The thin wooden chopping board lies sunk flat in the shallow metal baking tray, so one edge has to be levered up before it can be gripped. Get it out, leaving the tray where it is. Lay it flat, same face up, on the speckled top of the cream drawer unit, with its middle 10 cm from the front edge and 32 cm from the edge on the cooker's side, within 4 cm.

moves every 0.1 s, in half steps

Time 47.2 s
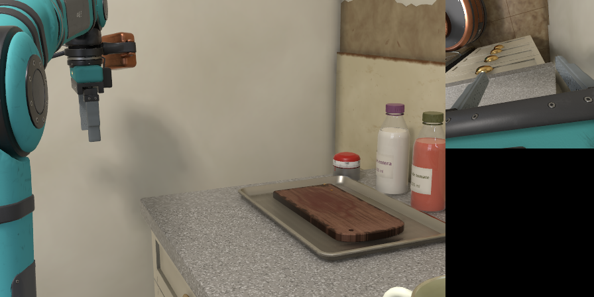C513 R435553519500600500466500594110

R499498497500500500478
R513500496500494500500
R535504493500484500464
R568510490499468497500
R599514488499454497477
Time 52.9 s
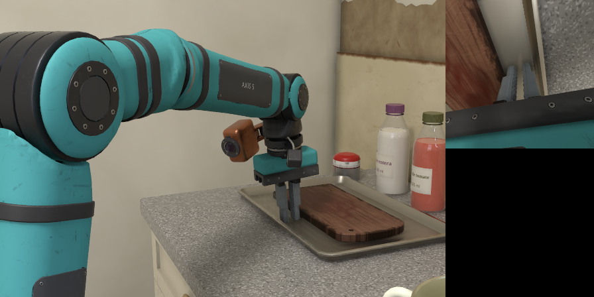C513 R529594510508600503406508466012

hold
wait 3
R504496500
R510494503
R521494506
R529496508
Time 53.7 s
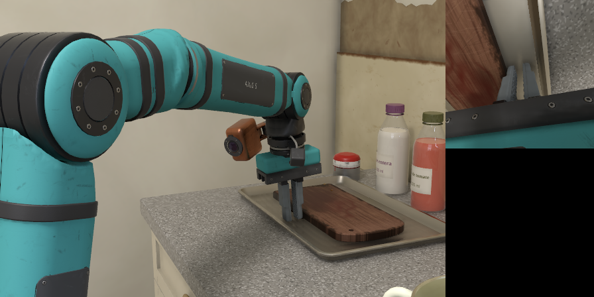C513 R531594511508600503406508466012

R537496510
R543496513
R545496514
R545496517
R542496515
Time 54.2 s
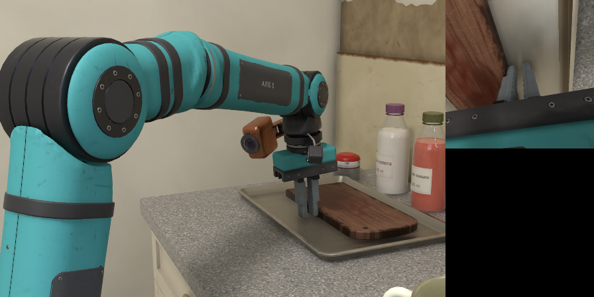C513 R539594514508600503406508466012

R538498513
R529498508
R520498506
R511498501
hold
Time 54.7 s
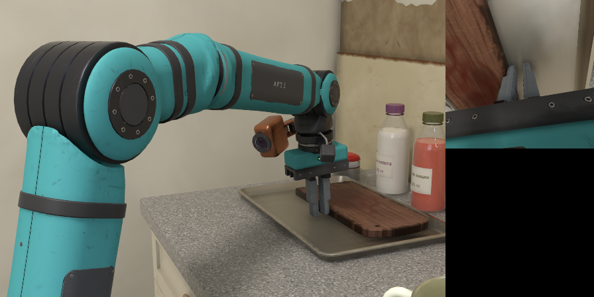C513 R544594515508600503406508466011

hold
hold
R503494499
R503490499
R503482499
R503474499
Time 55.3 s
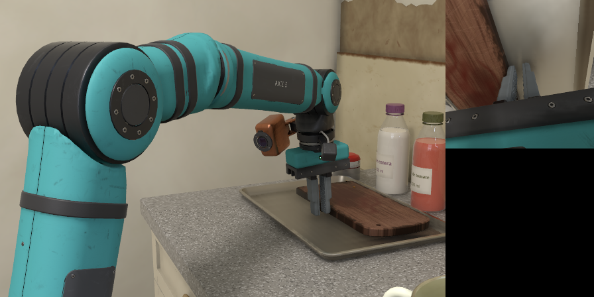C513 R544593516508600503406508466011

R503468499
R504466500
R506466501
R508464502
R508466502
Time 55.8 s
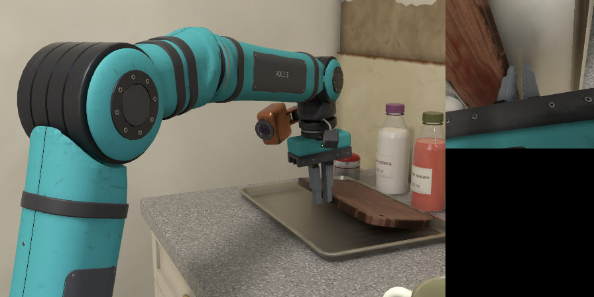C513 R545587516508600503406508466011

R509468500
R511468501
R511468501
R511470501
R509474500
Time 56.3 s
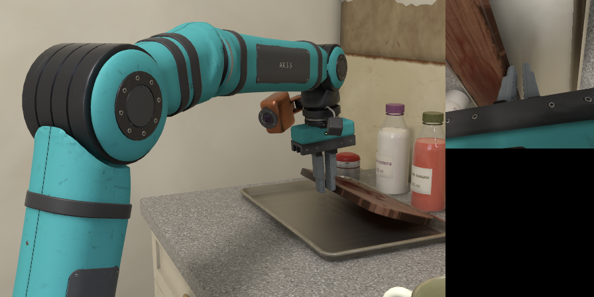C513 R547582517507600503406508466011

R509474500
R509474500
R509474500
R511474501
R511474501
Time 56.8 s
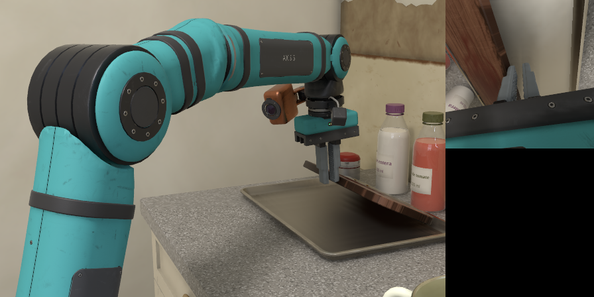C513 R548578517507600503406508466011

R511476501
R511476501
R513476502
R513476502
R514476503
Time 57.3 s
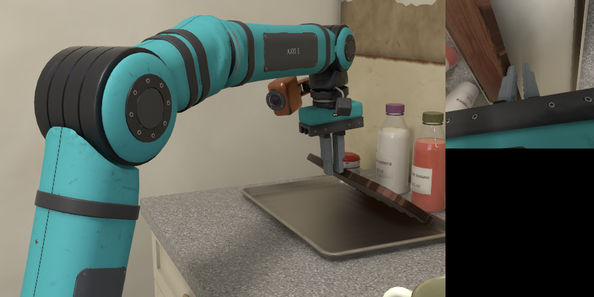C513 R551574518507600503406508466011

R514476503
R516476504
R516478504
R518476505
R521476506
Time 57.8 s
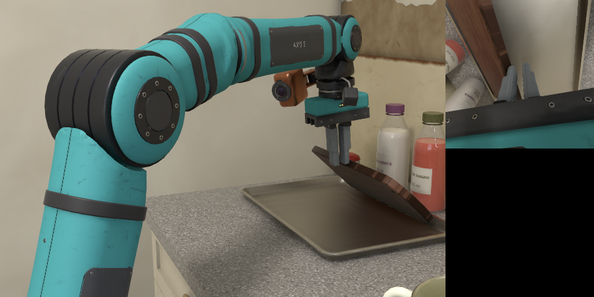C513 R554570519508600503406508466011

R523476507
R525476508
R525478508
R529478508
R529480508
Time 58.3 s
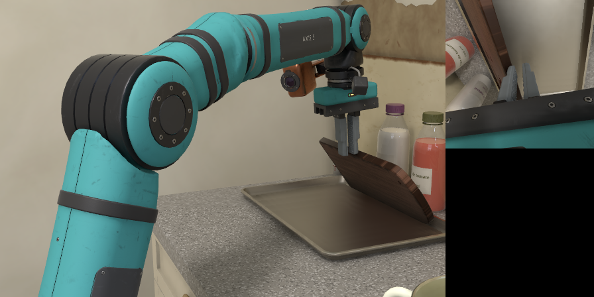C513 R558565521508600503406508466011

R529482508
R528486507
R525490508
R521494506
hold
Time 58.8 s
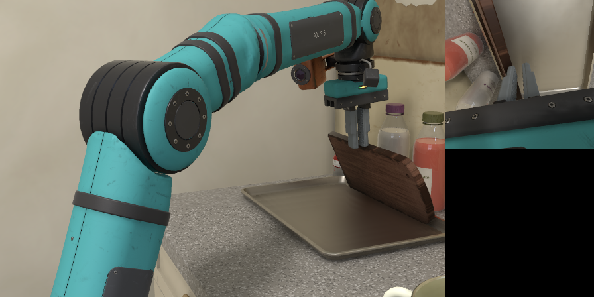C513 R563562523508600503406508466011

R508500502
hold
hold
hold
R501506498500500496500
R501506498502500492500
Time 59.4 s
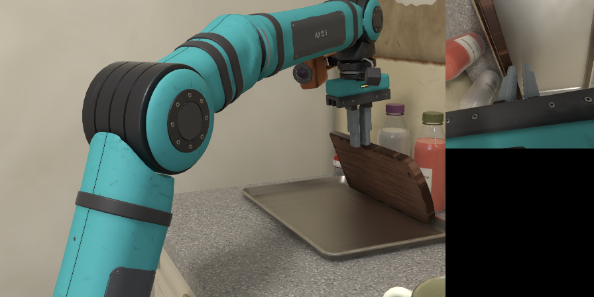C513 R564562523508600503406509466011

R501508498506500485500
R501510498509500478500
R501512498511498470500
R501512498512498463500
R501512498514500460500
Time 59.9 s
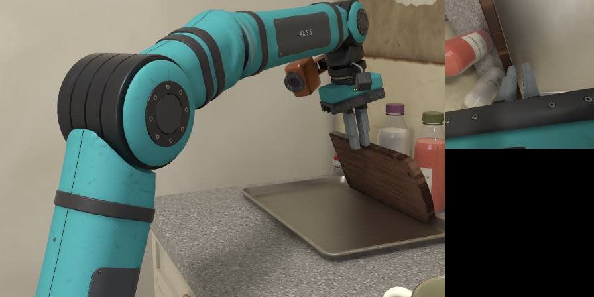C513 R564563523523597508409524467011

R501512498516500456500
R501512498517500455500
R501512498517500455500
R501510498517500455500
R501510498517500455500
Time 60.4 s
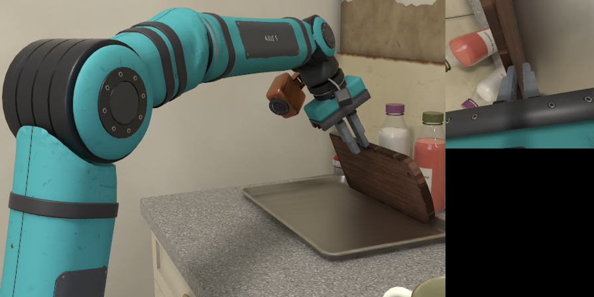C513 R564564523550585518420553471012

R501508498517500455500
R501508498516500456500
R498506499513498462500
R498504499513498466500
R503498499508498475500
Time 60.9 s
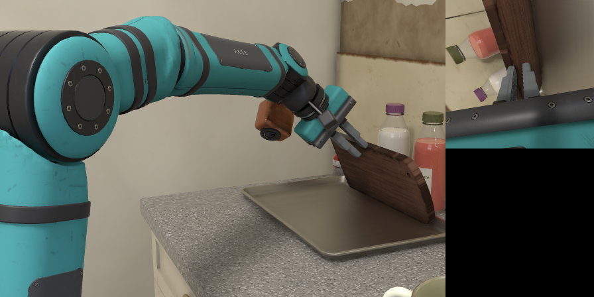C513 R564565523571566526438576477012

R506494501506500483528
R506492501
hold
R499492497501500498500
R499494497
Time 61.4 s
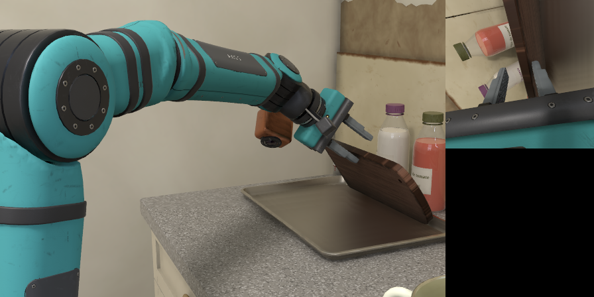C513 R565564523576560527444580479040

R503504499
R505514498
R501528498
R494538495500500500494
R488544494
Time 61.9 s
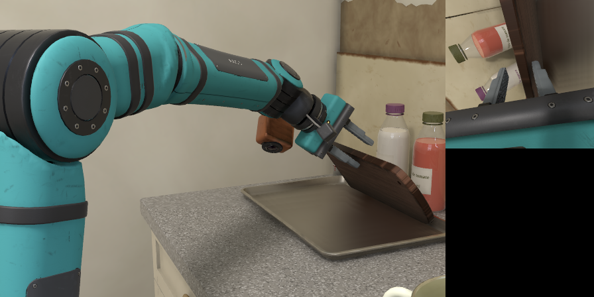C513 R565568523576559528444581480034

R484546492500500500492
R482544491
R480540490
R486526493
hold
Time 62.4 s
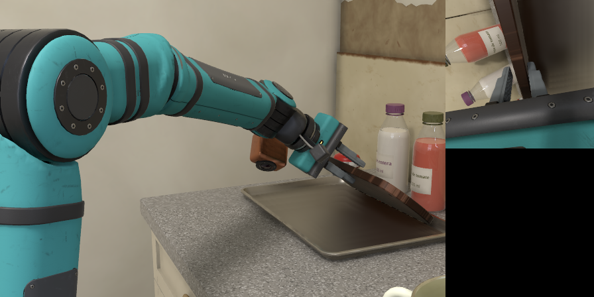C513 R562576522576559527444580480026

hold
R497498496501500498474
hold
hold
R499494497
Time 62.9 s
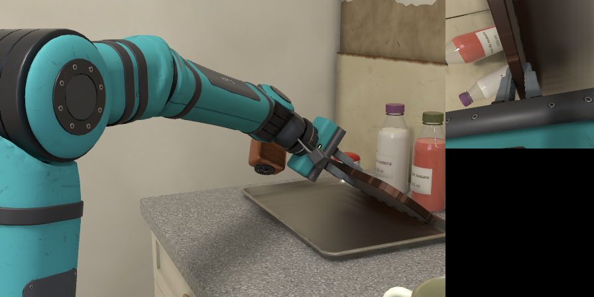C513 R562577522576559528445581480015

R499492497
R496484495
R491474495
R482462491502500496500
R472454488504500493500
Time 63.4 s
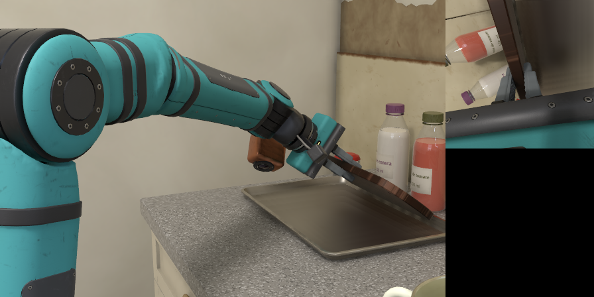C513 R561575522576559527444581480015

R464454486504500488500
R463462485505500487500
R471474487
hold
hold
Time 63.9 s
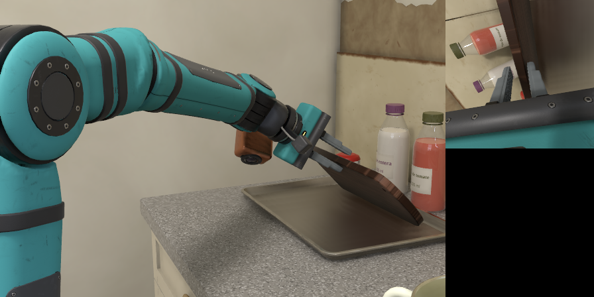C513 R555569520579554529450584481026

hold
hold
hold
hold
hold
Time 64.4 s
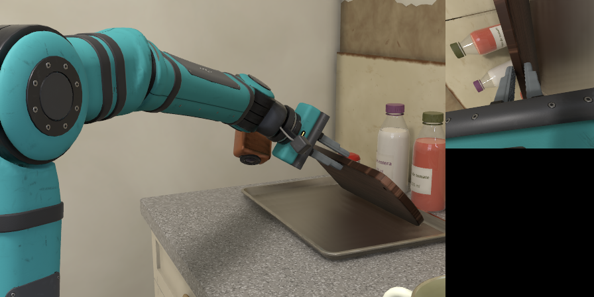C513 R555569520579554529450584481016

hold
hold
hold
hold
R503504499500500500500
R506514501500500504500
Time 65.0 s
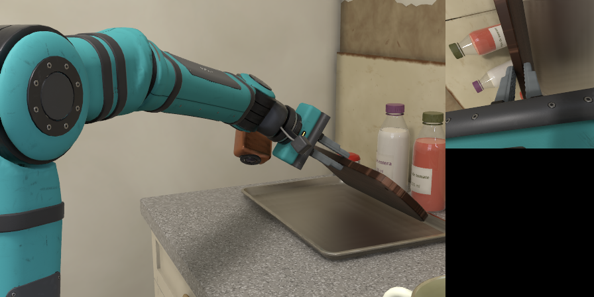C513 R555569520579555528449584481015

R508524502498500508500
R511526501497500510515
R511514501
R513500502
R516494504
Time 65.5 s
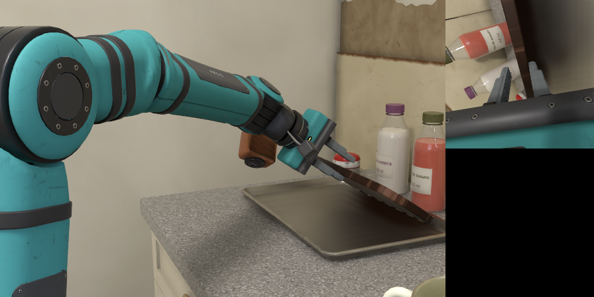C513 R557573520576559528445581480031

R522496505500500500500
R524502506
R524508506
R521512506
R515516506500500500495
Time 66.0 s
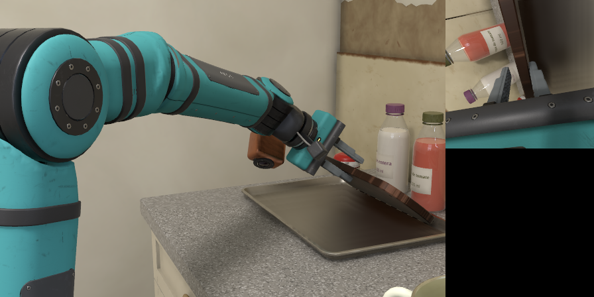C513 R562574522576559528444581480031

R506514501
R497512496
hold
hold
R497498496
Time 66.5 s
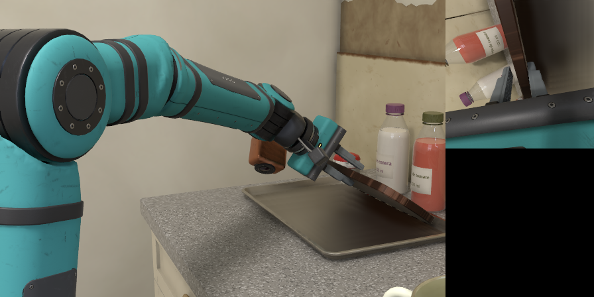C513 R562577522576559528444581480026

R497496496500500500474
hold
R499496497
hold
R499494497
R497486496
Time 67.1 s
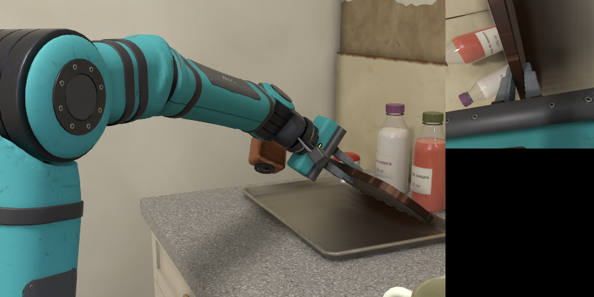C513 R562577522575560527444580480015

R493476496
R482462491503500495500
R472454488505500491500
R463454485505500487500
R461460484505500487500
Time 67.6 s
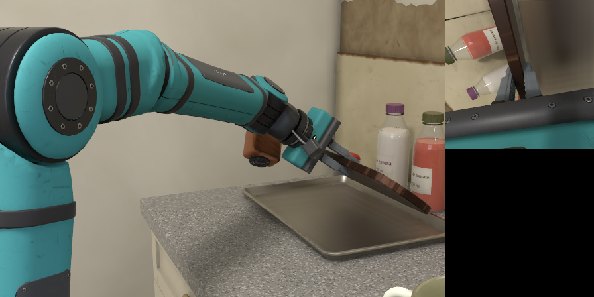C513 R559572521577557528446582480015

R471472487504500488500
R482484491
hold
hold
hold
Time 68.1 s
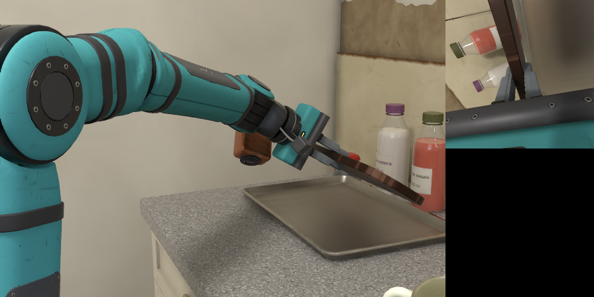C513 R555569520580553529450585481015

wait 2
R480492486502500496500
R460492473503500495500
R429492455504500493500
R407494441505500491500
R389500432505500489500
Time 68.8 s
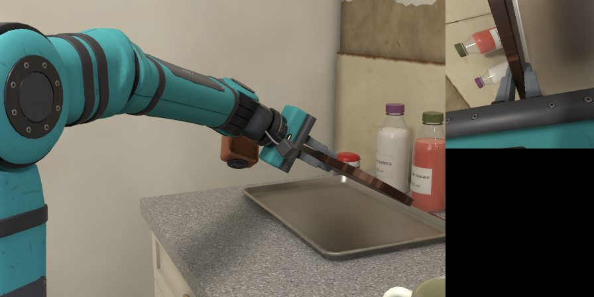C513 R549569516581551529452586482015

R378502426504500488500
R375506425504500488500
R373506424504500488500
R374508422505500489500
R374508422505500489500
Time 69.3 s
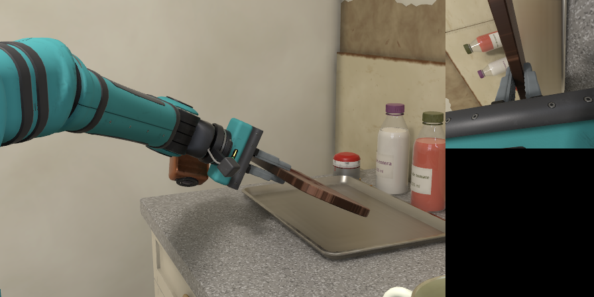C513 R523570501584544530459590485015

R374508422504500488500
R376512423505498487500
R387524431504500488500
R407538441505500489500
R437552461504500493500
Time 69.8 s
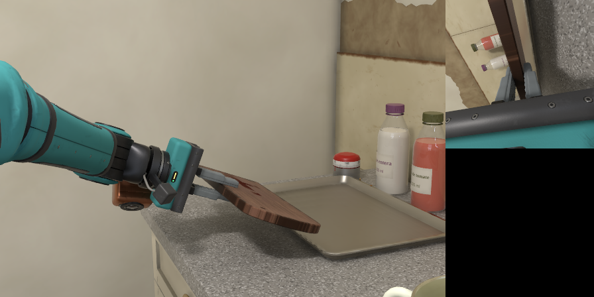C513 R503573488587538532465593487015

R464556477502500492500
R483548489
R493536496
R496524498501500498500
R498514499
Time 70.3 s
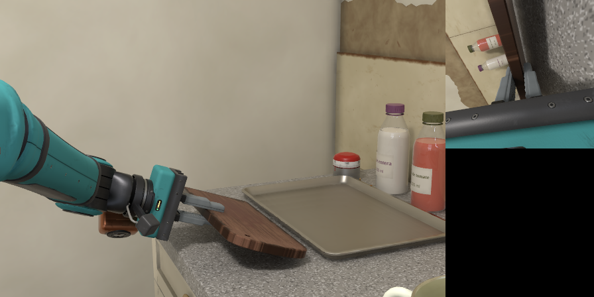C513 R496583485588534532468594488015

hold
hold
hold
hold
R499500497500500500510
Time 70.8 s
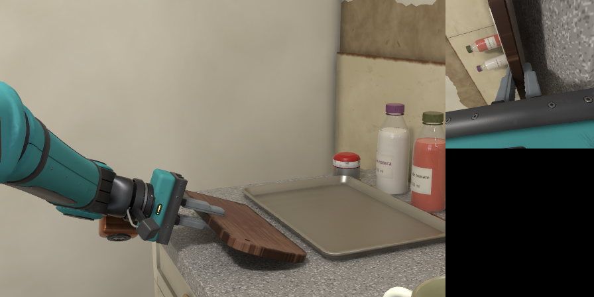C513 R496584485588535532468594488015

R497502496500500500519
R496504495
R491506495501500498510
R488508494
R484510492
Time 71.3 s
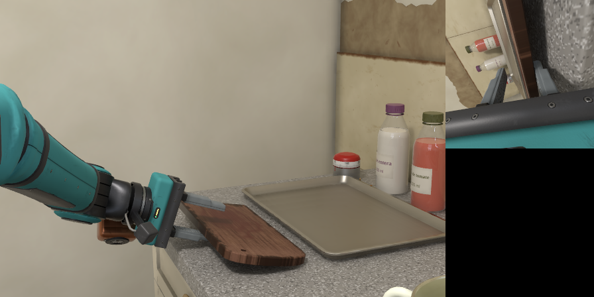C513 R495586484588534532468594488044

R480510490
R478508491
R474504489
R472500488
R471498487
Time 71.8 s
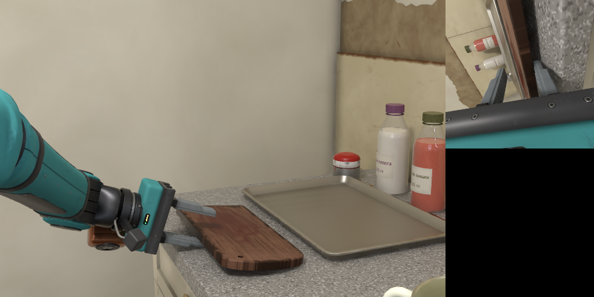C513 R492588483588534532468594488044

R469494486500500500515
R466482487
R463462485500500500528
R453438483
R451418482498500504513
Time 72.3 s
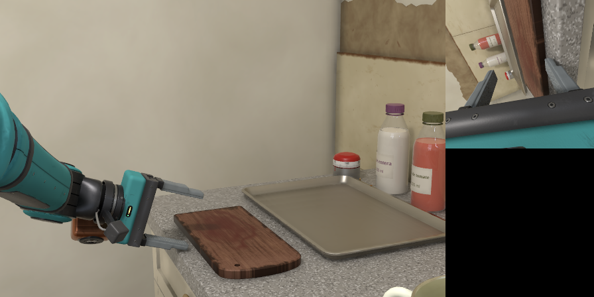C513 R484582480589534532469594488089

R457392483
R467388485
R478416491
R488450494
hold
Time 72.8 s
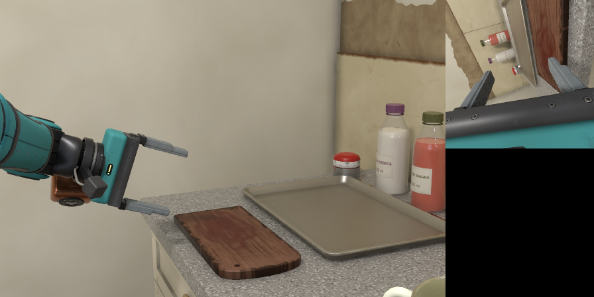C513 R479566478588535532467594488090

hold
hold
hold
hold
hold
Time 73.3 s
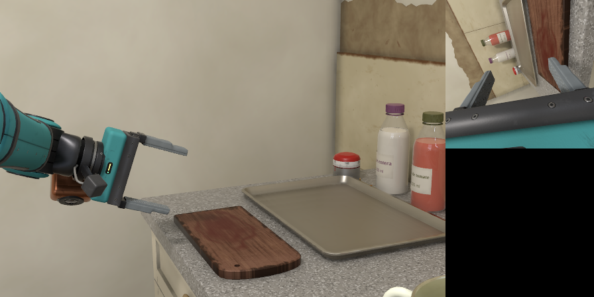C513 R479565478588534532468594488090

hold
hold
hold
hold
hold
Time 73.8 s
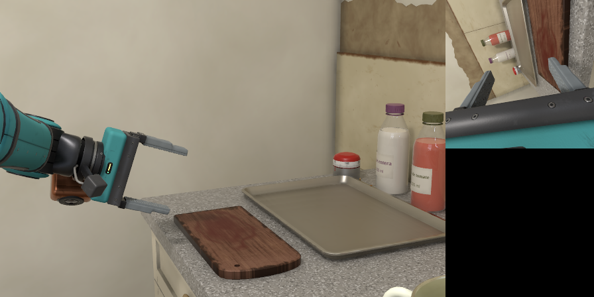C513 R479565478588534532468594488090

done
